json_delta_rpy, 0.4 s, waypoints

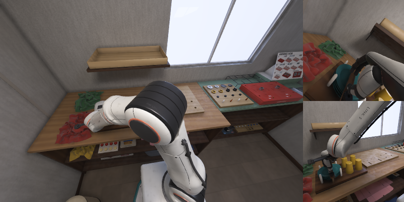R 546 429 974, 34 6 -94, 93 15 34, 42, tips 19 37 176, 34 100 178, 9 100 178, -14 57 94, -31 56 84. Base. Head -8 45. Camera 22 147 1590, 70 -10 -70, -14 -99 0

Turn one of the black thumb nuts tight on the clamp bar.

{"arm": {"position": {"x": 0.2, "y": -12.5, "z": -2.9}, "rotation": {"roll": -0.3, "pitch": 0.0, "yaw": 0.2}, "grip": 0.39, "thumb": {"thumb_x": -3.8, "thumb_y": -11.8, "thumb_z": 0.7}, "index": {"index_x": 0.1, "index_y": 0.1, "index_z": 0.0}, "middle": {"middle_x": 0.0, "middle_y": -0.3, "middle_z": -0.3}, "ring": {"ring_x": -0.1, "ring_y": 0.3, "ring_z": -0.2}, "little": {"little_x": 1.0, "little_y": 0.0, "little_z": -0.3}}}
